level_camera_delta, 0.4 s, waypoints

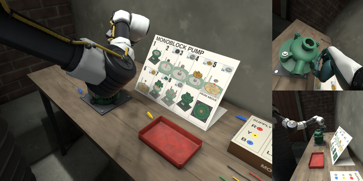R -75 399 795, -8 100 0, -50 -4 87, 4, tips 20 33 107, 19 59 108, 7 45 63, -10 43 56, -22 42 51. Base. Camera 592, -1 57 82, 100 1 0

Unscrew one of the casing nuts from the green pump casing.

R501501499494576501505t498497500i499506500m500499510r500497507l500498506 B500500500
